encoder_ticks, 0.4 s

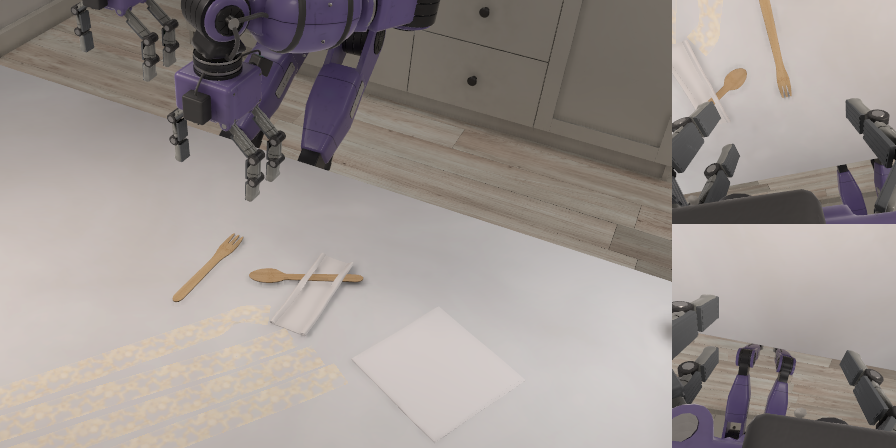R joints 129 55 -70 99 101 -98 74, 583 -8 186, 0 0 -100, 0 -100 0, 128. L joints 118 68 -66 72 92 -99 29, 722 259 149, 0 1 -100, -5 -100 -1, 123. Torso joints 271. Camera 1571 793 862, -72 -30 -63, -43 90 6
3519,2674,1251,3174,3202,931,2894,128,3389,2822,1298,2866,3093,918,2375,123,271

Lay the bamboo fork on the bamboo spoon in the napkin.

3519,2674,1251,3174,3202,931,2894,128,3341,2822,1299,2888,3077,962,2385,55,271
